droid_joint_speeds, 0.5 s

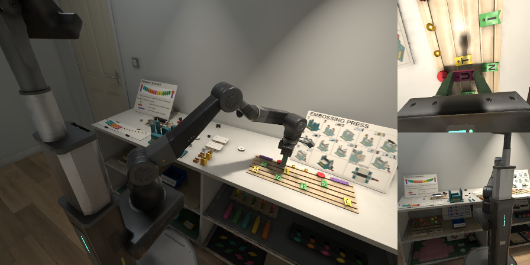R joints 38 61 43 0 75 54, 563 -482 68, 0 -1 -100, -100 4 0, 45. Torso joints 401. Base. Camera -307 -489 654, 75 45 -49, 53 -85 1

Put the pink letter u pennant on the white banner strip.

[-0.31, -0.37, 0.64, 0.00, -0.27, 0.32, 0.68, 0.000, 0.000, 0.000, 0.000]
